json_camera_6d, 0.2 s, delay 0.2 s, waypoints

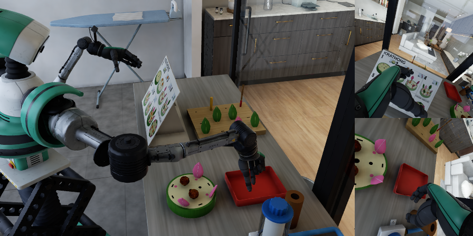R 236 213 1010, 18 97 15, 30 -20 93, 36, tips 15 21 125, 23 72 126, 7 72 125, -10 40 66, -22 39 59. L -215 -229 1370, 58 77 -27, -75 36 -56, 96, tips 15 12 123, 21 -106 124, 4 -106 125, -13 -107 122, -28 -104 102. Base. Camera 867, -3 -84 -54
{"right": {"position": [0.236, 0.213, 1.010], "rotation": [-0.939, 0.120, 0.323, 0.296, -0.202, 0.934], "gripper": 0.036, "thumb": [0.015, 0.021, 0.125], "index": [0.023, 0.072, 0.126], "middle": [0.007, 0.072, 0.125], "ring": [-0.010, 0.040, 0.066], "little": [-0.022, 0.039, 0.059]}, "left": {"position": [-0.215, -0.229, 1.370], "rotation": [0.333, -0.527, -0.782, -0.746, 0.361, -0.560], "gripper": 0.096, "thumb": [0.015, 0.012, 0.123], "index": [0.021, -0.106, 0.124], "middle": [0.004, -0.106, 0.125], "ring": [-0.013, -0.107, 0.122], "little": [-0.028, -0.104, 0.102]}, "base": [0.000, 0.000, 0.000]}

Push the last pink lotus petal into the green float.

{"right": {"position": [0.236, 0.213, 1.011], "rotation": [-0.938, 0.117, 0.328, 0.302, -0.197, 0.933], "gripper": 0.036, "thumb": [0.015, 0.021, 0.125], "index": [0.023, 0.073, 0.126], "middle": [0.007, 0.072, 0.125], "ring": [-0.010, 0.041, 0.065], "little": [-0.022, 0.039, 0.059]}, "left": {"position": [-0.215, -0.230, 1.371], "rotation": [0.332, -0.528, -0.782, -0.746, 0.361, -0.560], "gripper": 0.096, "thumb": [0.015, 0.012, 0.123], "index": [0.021, -0.106, 0.124], "middle": [0.004, -0.106, 0.125], "ring": [-0.013, -0.107, 0.122], "little": [-0.028, -0.104, 0.102]}, "base": [0.081, 0.010, 0.331]}
